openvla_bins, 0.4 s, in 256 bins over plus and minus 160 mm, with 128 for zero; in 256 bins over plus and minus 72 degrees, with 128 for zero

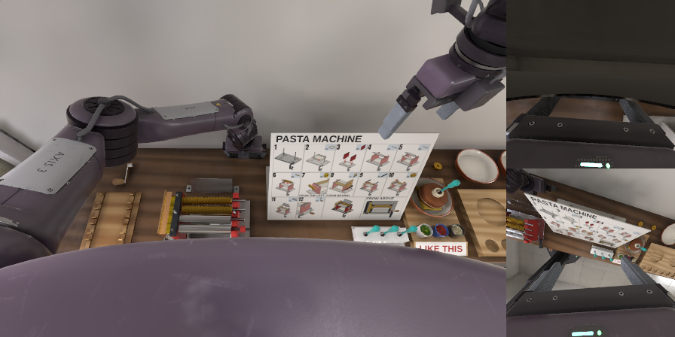R 277 -81 410, 0 45 89, 94 -31 16, 110. L -27 -54 857, 1 22 97, 100 4 -2, 110. Base. Head 0 63. Camera 767, 0 -45 -89

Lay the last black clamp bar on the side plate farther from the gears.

128 128 128 128 128 128 255 128 128 128 128 128 128 162 128 128 128 128 128
